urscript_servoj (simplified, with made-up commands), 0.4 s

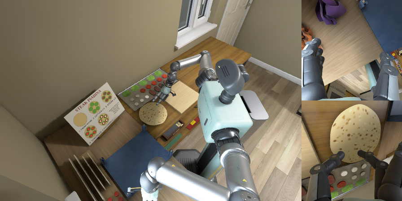R joints 115 111 -122 140 -69 -7 75, 329 -360 135, 29 26 -92, 67 63 39, 29, tips 0 -25 145, 23 100 131, 0 21 147, -23 100 131. L joints -24 130 24 117 -66 29 -129, 450 367 296, 0 0 -100, 0 -100 0, 126, tips 0 76 145, 23 -74 147, 0 -74 147, -23 -74 147. Torso joints 803. Base. Camera 457 542 1216, -2 -64 -77, -100 3 1
right: servoj([2.0027, 1.9364, -2.1242, 2.4497, -1.1960, -0.1269, 1.3069])
right: rq_move(197)
right: set_thumb([0.000, -0.025, 0.145])
right: set_index([0.023, 0.100, 0.131])
right: set_middle([0.000, 0.021, 0.147])
right: set_ring([-0.023, 0.100, 0.131])
left: servoj([-0.4231, 2.2754, 0.4261, 2.0478, -1.1597, 0.5074, -2.2552])
left: rq_move(0)
left: set_thumb([0.000, 0.076, 0.145])
left: set_index([0.023, -0.074, 0.147])
left: set_middle([0.000, -0.074, 0.147])
left: set_ring([-0.023, -0.074, 0.147])
set_torso([0.803])
set_base([0.000, 0.000, 0.0000])

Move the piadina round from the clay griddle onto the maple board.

right: servoj([1.9596, 2.1577, -2.2363, 2.3620, -1.0581, -0.1914, 1.0483])
right: rq_move(198)
right: set_thumb([0.000, -0.023, 0.145])
right: set_index([0.023, 0.103, 0.129])
right: set_middle([0.000, 0.021, 0.146])
right: set_ring([-0.023, 0.103, 0.129])
left: servoj([-0.4272, 2.2789, 0.4272, 2.0438, -1.1584, 0.5083, -2.2558])
